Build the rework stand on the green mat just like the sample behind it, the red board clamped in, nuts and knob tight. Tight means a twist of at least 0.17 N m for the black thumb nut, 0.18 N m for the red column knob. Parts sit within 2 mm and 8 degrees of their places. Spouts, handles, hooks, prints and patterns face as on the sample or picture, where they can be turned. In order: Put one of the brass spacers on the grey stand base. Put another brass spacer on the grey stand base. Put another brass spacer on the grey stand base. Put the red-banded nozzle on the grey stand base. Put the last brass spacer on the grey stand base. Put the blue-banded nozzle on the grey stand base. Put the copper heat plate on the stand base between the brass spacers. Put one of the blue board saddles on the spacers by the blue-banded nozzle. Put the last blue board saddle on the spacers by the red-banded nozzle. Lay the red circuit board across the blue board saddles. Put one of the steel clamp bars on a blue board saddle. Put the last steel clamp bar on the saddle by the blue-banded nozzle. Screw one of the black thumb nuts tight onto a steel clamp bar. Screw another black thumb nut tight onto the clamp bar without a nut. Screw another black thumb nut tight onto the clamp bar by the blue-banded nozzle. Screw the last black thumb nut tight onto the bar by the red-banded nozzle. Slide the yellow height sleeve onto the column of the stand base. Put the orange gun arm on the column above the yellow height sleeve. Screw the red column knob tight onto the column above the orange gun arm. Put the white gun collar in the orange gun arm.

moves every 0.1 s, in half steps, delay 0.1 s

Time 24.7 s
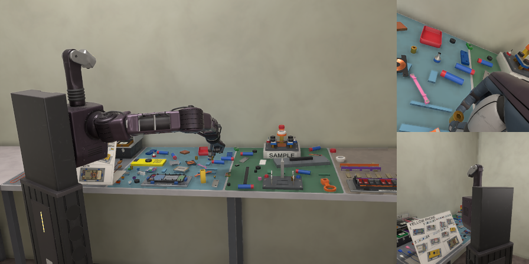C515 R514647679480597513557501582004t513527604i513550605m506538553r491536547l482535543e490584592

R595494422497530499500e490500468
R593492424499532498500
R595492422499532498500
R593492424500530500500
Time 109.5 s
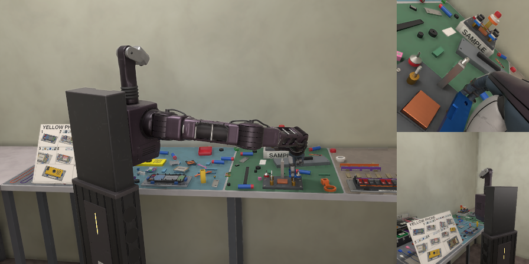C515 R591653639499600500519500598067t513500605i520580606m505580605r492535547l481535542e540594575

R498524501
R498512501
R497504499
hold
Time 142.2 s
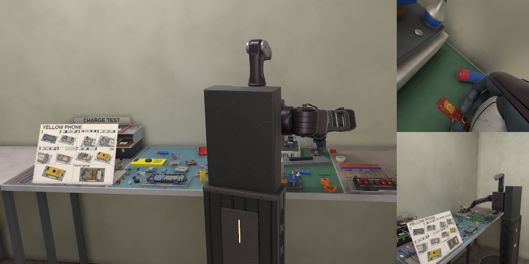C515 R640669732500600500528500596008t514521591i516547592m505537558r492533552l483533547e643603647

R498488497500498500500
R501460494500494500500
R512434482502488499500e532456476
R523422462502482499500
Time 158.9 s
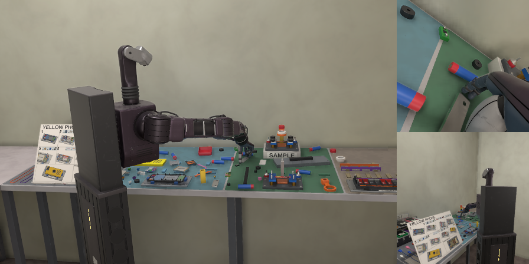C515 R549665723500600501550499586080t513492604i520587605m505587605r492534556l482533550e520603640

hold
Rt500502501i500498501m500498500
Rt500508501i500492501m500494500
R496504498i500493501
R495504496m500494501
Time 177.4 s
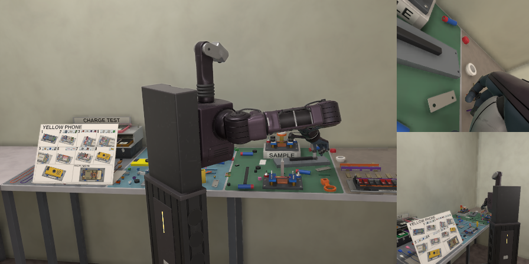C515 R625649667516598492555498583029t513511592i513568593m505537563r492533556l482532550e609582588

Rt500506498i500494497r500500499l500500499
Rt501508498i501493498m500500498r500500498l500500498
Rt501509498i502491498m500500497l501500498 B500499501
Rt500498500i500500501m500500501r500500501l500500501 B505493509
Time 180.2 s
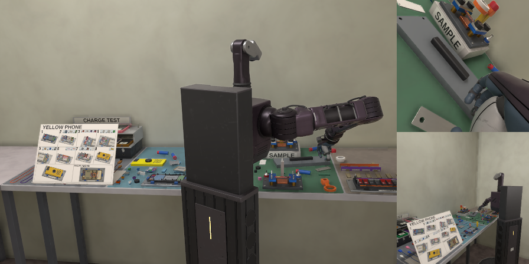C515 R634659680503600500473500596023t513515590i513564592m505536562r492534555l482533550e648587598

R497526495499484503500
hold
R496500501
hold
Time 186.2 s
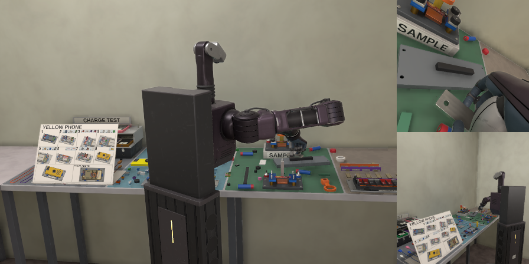C515 R594649674498600496564504577011t514523591i514556591m505538553r492534548l482534544e603584598

B449549499
B450547499
B451547499
B453544500
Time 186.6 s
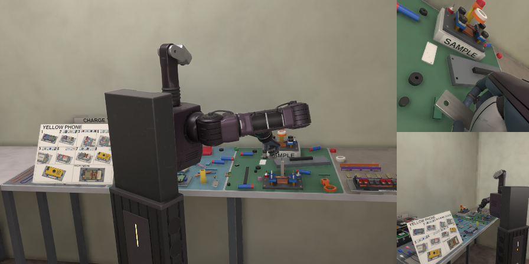C515 R564649670498600496564504577011t514523591i514556591m505538553r492534548l482534544e574584594

B456542500
B461537500
B465533499
B470528499
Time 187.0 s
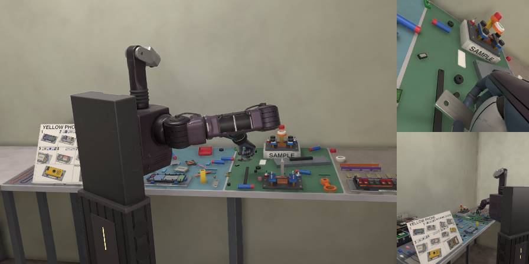C515 R539649667498600496564504576011t514523591i514556591m505538553r492534548l482534544e550584591

B477522499
B484515500
B491509500
hold
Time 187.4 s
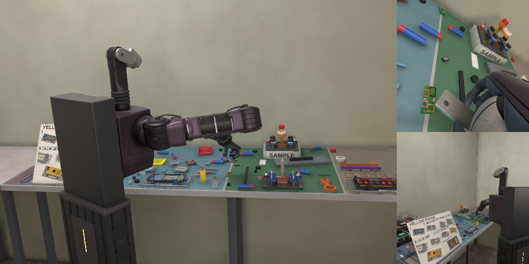C515 R527649666498600496564504576011t514523591i514556591m505538553r492534548l482534544e539584590

hold
hold
hold
hold
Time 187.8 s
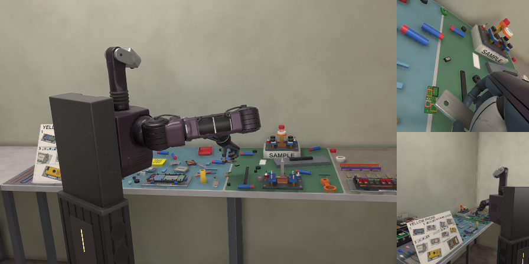C515 R527649666497600496564504576011t514523591i514556591m505538553r492534548l482534544e539584590

R527496483500524500500
R561496465498548501500
R582498453498562501500e505490475
R587498450498566501500e502476482
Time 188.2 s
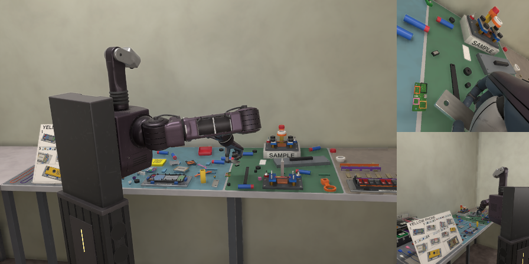C515 R535649661496600496580505560011t514523591i514556591m505538553r492534548l482534544e540583586

R596494446498570501500e500468483
R603494441498570501500e501478480
R604496440500568500500e500482486
R598502442498564501500e500490493
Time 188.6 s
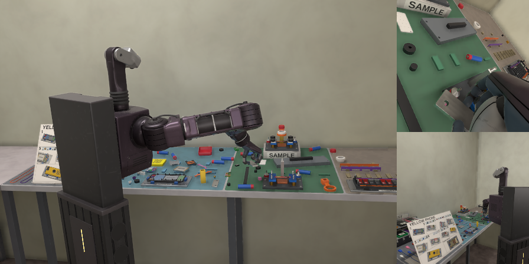C515 R556649650493600499599507514011t514523591i514556591m505538553r492534548l482534544e540578583

R569514459500550500500e501506504
R538528478500532500500e501518512
R513524491499516498500
hold
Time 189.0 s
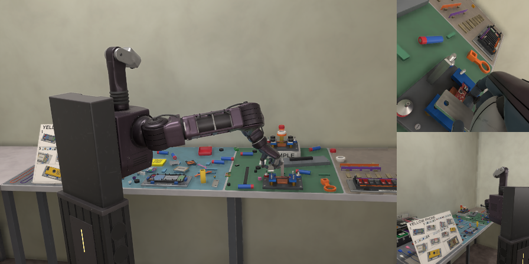C515 R570653642492600501598508482011t514523591i514556591m505538553r492534548l482534544e540580584

hold
hold
hold
hold
R499496503
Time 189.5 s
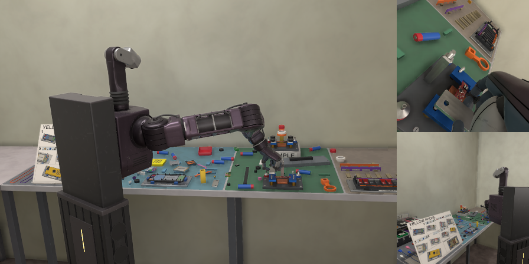C515 R570653642492600501598508481011t514523591i514556591m505538553r492534548l482534544e540580584

hold
hold
hold
R499504498508496502500
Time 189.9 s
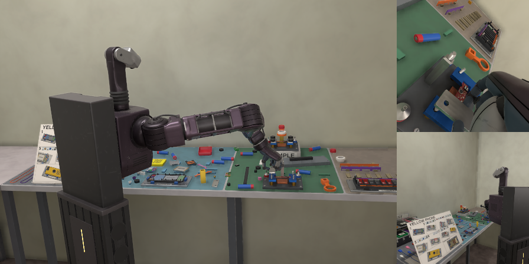C515 R570653643492600501598508481011t514523591i514556591m505538553r492534548l482534544e540580585

R499508498514494503500
R499508498511496502500
R497508499
R496508501
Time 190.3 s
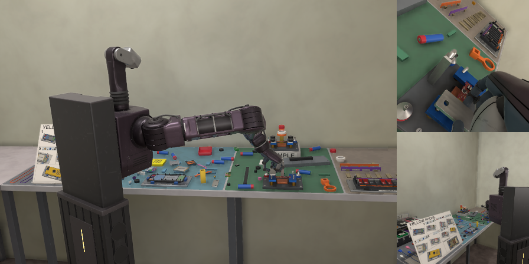C515 R570655643491599507598510485011t514523591i514556591m505538553r492534548l482534544e541582581

R497506499
hold
hold
hold
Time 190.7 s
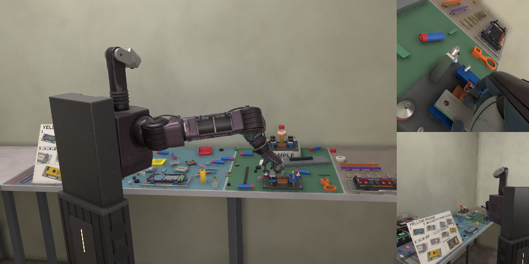C515 R570656643491599507598510484011t514523591i514556591m505538553r492534548l482534544e541582581

hold
R498502501
R498506501
R497510499
R497510499
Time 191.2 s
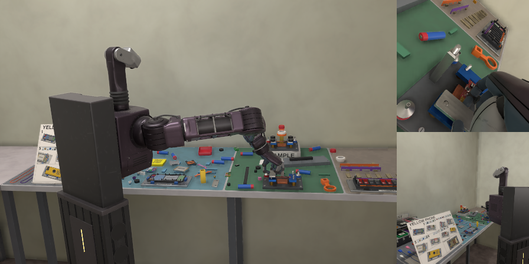C515 R570658643491599507598510484011t514523591i514556591m505538553r492534548l482534544e541583582

R497508499
R498504501
R498502501
hold
hold
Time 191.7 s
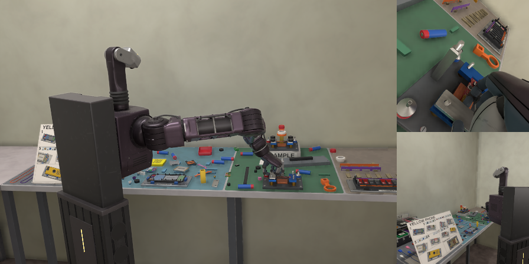C515 R570659643491599507598510485011t514523590i514556591m505538553r492534548l482534544e541584582

Rt500505498i501495498
Rt500500501i500499500
Rt500498500i500502500
R497500499t499496501i499504500
Rt499494500i499506500m500499502r500500502l500500501
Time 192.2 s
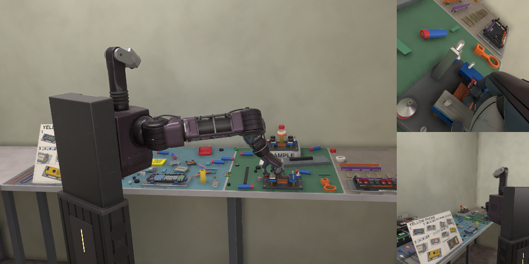C515 R570659643491599507598510484013t514521591i514557591m505538553r492534548l482534544e541584582

Rt499494500m500499506l500499503
Rt500497499i500504500m500499507r500500504l500499502
Ri500503500l500499504
Rm500500504
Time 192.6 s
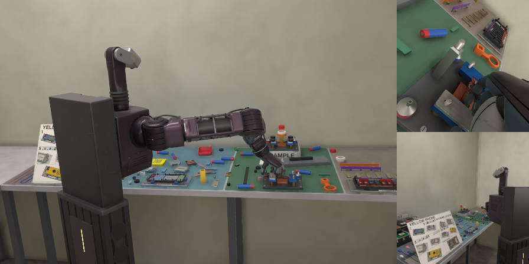C515 R570659643491599507598510484021t513516590i514562591m505536559r492534551l482533546e541584582

Rr500500502l500500503
Ri499501501
Rm500500501r500500502
hold
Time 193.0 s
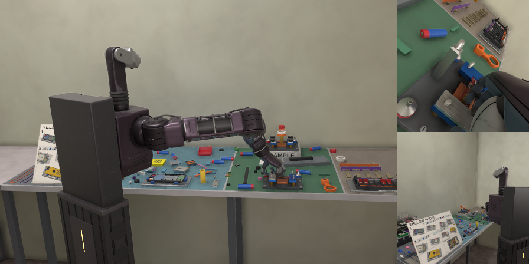C515 R570659643491599507598510484021t514516590i513563591m505536562r492534553l482533549e541584582

Ri500500501r500500502
R497496499
R497492499
R498476501
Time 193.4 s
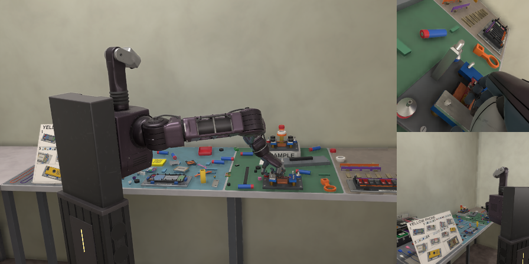C515 R570659643491599507598510484021t514516590i513563592m505536562r492534555l482533550e541584582

R498454501i500499499
R497452499
R497472499
hold
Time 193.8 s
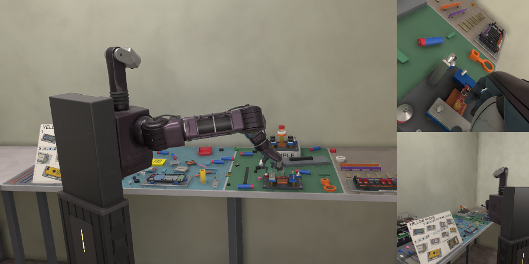C515 R570651643491599507598510485021t514516590i514563591m505536562r492534556l482533550e541581580

hold
hold
Rt500500501i500501502m500500501
Rt500496507i500507508m499501510
Rt501487513i501516513m499509527
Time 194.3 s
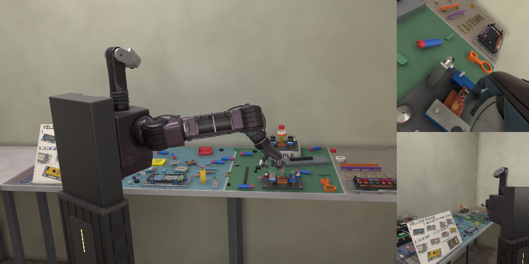C515 R570651643491599507598510484022t514515591i513564593m505536563r492534556l482533550e541581580

R497498499t501479512i504522510m499533539
Rt501479506i506517504m501550531
Rt498487500i503508500m501537515
Rt498494499i503503500m501523502
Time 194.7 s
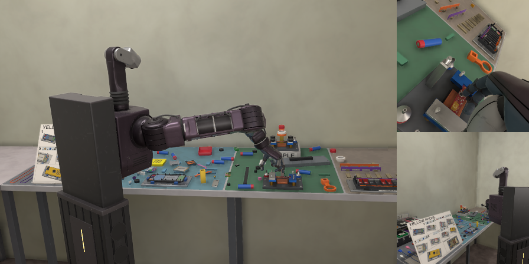C515 R570651643491599507598510484075t515493604i518587605m505574606r492534556l482533550e541581580

Rm500510499
hold
Rm500503500
R482492498500490500500t500502500i500499500m500499500e499486488
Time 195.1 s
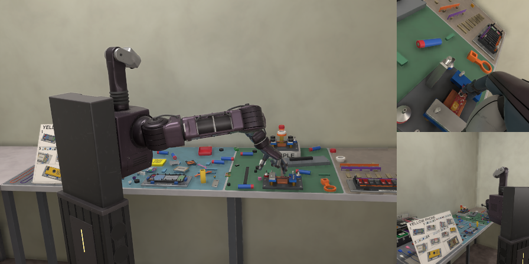C515 R570651643491599507598510484080t513490603i520588605m505589605r492534556l482533550e541581580

R455480495499470498500t500502501
R426480491498452497500
R400492486499440496500
R386504486499434496500
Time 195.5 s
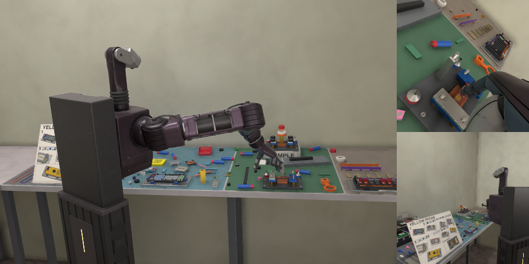C515 R560648641491600504599508509080t513491604i519584606m505588605r492534556l482533550e541578572

R381510490499432496500
R384512500499432496500e500500483
R390514510499432496500e502508496
R403514521499430496500e501520509
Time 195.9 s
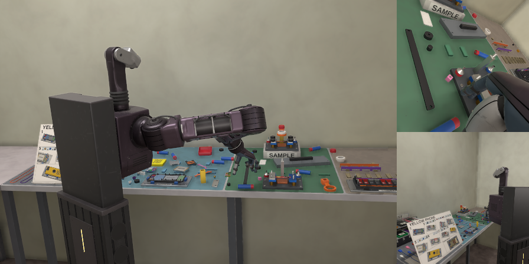C515 R536650640494600500583505555080t513492604i519583606m505588605r492534556l482533550e541579568

R414516530501430497500
R424516541502432496500
R428518550502432496500
R441524545502438496500
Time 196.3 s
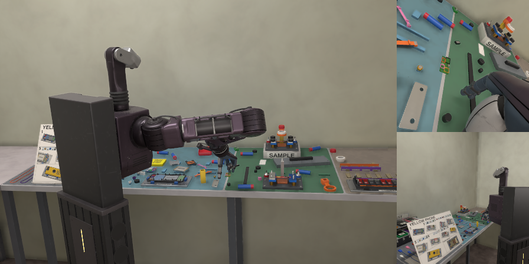C515 R518654646498600499546502589080t513492604i519583606m505588605r492534556l482533550e541582575

R461536532503452498500e498512536
R480534516502470499500e499514520
R492518506e500508507
R498504501500496500500
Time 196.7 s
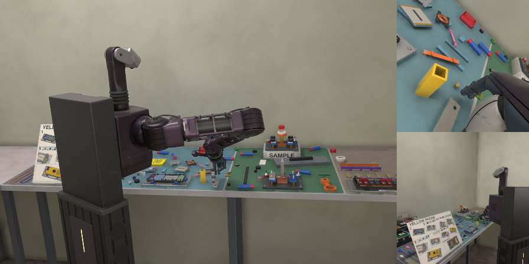C515 R511660652500600500517500599080t513492604i519583606m505588605r492534556l482533550e541584580

hold
hold
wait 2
R498506501
R498512501
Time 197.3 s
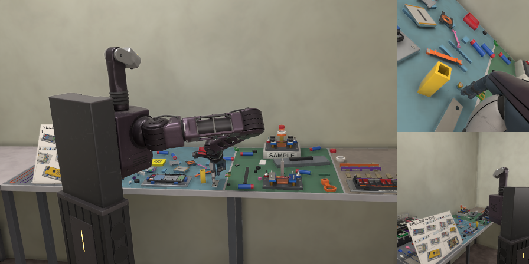C515 R511660652500600500516500599080t513492604i519583606m505588605r492534556l482533550e541584580

R497520499
R499524498
R500522500
R498516501
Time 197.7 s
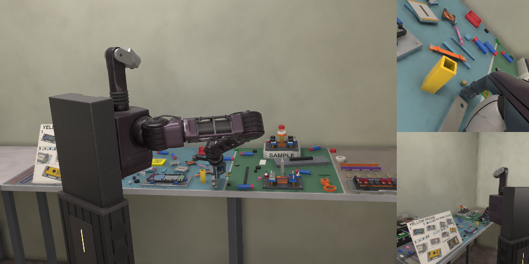C515 R511665652500600500516500599080t513492604i519583606m505588605r492534556l482533550e541588581

hold
R497506499500500500500i501505499
Rm501500501
Ri501505498
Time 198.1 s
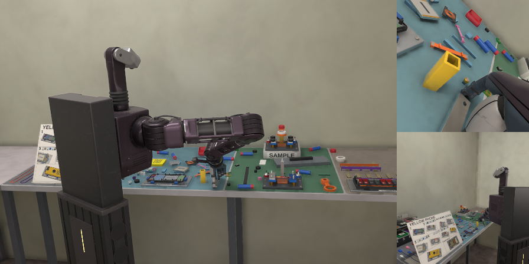C515 R511666652500600501516499599080t513491604i520586605m505588605r492534556l482533550e541589580

Rt500507501i500496500m501494501
R499506498i500493501
Rt500506500i500493500
Rt500505500i500494500
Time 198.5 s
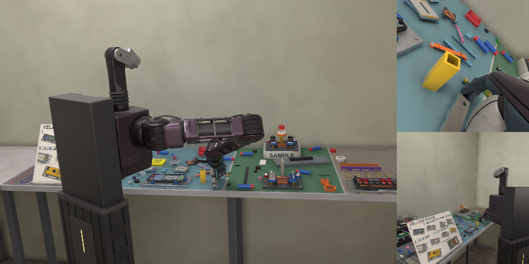C515 R511665652501600501516499599076t513496604i520582605m505587605r492534556l482533550e541589580

Rt500505500
Rt500502500i500499500
Rt500506501i500496501m500497501
Rt500512501i499493501m500493501r500500498l501500499
Rt500519501i499490501m500490501l501500498
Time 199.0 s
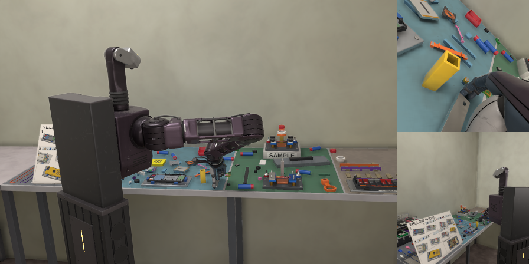C515 R511665652501600501516499599074t513497604i520579605m505587605r492534556l482533550e541589580

Rt501520501i499490501m500489501r500500497
Rl501500498
Ri499489501r500500498l500500498
R499506498i499487500r500500498
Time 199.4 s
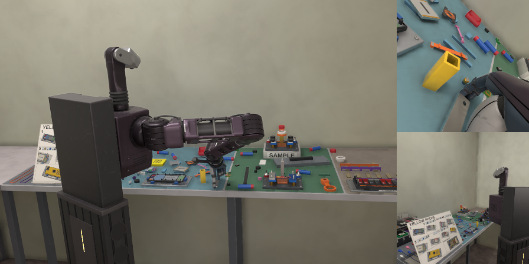C515 R511665652500600501516499599070t512500605i520580605m505585605r492534552l483533547e541589580

R499502498r500500498l500500498
R499476498
R504446495m500494500r499500498l500501498
R526428482501502497500e500462451
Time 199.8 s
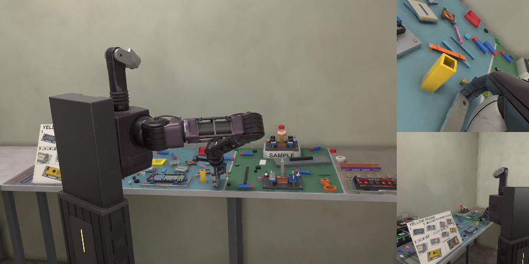C515 R512660652500600500516500599068t512500605i520580605m505581606r492534550l482533545e541585578

R555430464499502496500t502518500m500497500r500500498e498474419
R581448452499502496500e493486402
R595466447499502496500e488502399
R603476456499502496500r500501499l500501499
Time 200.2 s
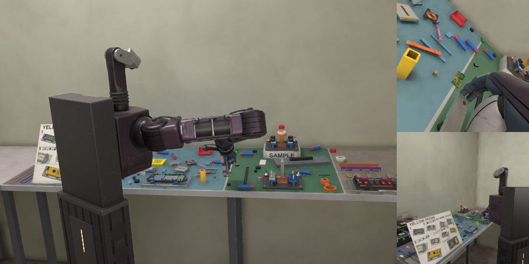C515 R528649643503600500518499598068t513500605i520580605m505581605r492534548l482534544e540582559

R608478467499500496500e487506443
R612480479500500493500
R615482484
R615482494499502496500i499486501r499501499
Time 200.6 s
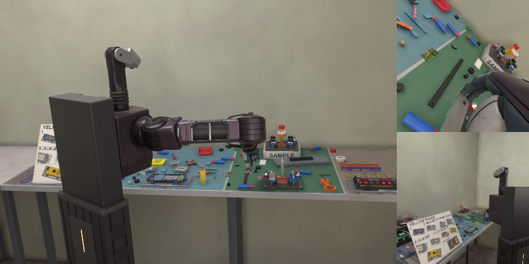C515 R552645637506600500519498598068t513500605i520580605m505581605r492535548l482535543e539582551

R615484501499502496500
R615486505499500496500
R614488506501500494500
R608498508
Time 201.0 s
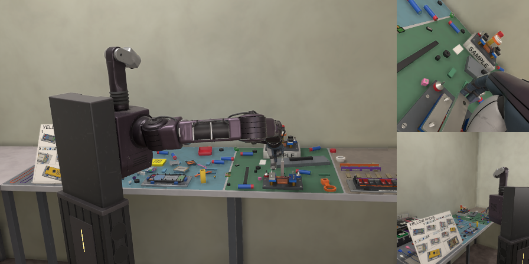C515 R577642638508600501519498598068t513500605i520580605m505581605r491536547l482535543e540582558

R594514506499502496500
R557534505
R518546502499500496500
R497532499
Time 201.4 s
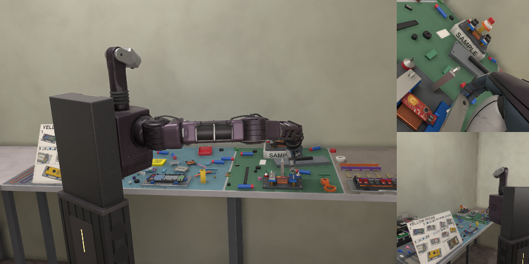C515 R591648639510599500520498598068t513500605i520580605m505581605r491536547l482535543e541588567

hold
hold
hold
R498502501497500495500
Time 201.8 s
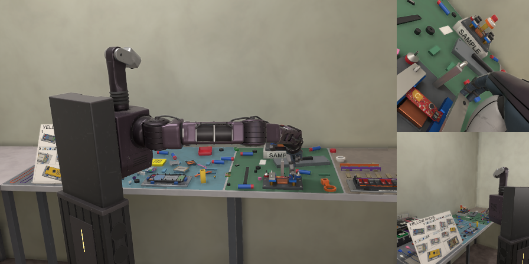C515 R590650639511599501520497598068t513500605i520580605m505581605r491536547l482535543e541589567

R497506502494500492500
R497508502
R498508501
R497508499
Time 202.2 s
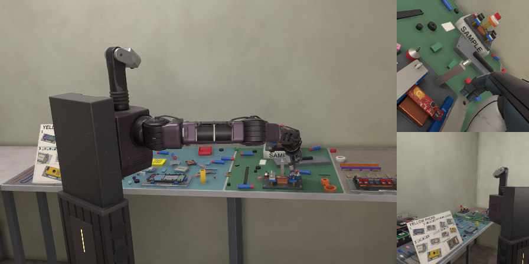C515 R591652639514599498520499598068t513500605i520580605m505581605r491536547l482535543e542589568

R496504501
R496502501
hold
hold
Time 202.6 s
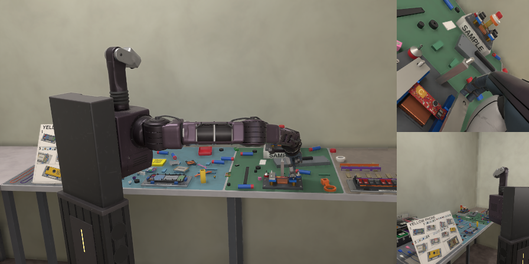C515 R591653639514599498520499598068t513500605i520580605m505581605r491536547l482535543e542589568

hold
R497500499
R497504499500502500500
R497506499
R497510499
